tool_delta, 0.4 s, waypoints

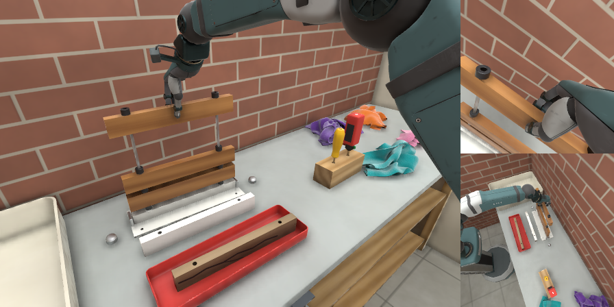R -152 214 631, -11 99 -7, -47 1 88, 16, tips 14 32 124, 23 62 126, 5 63 125. Base. Camera 527, -1 48 88, 100 3 0

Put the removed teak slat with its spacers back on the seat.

R493501549500500500486t506532486i497481493m500485493 B500500500
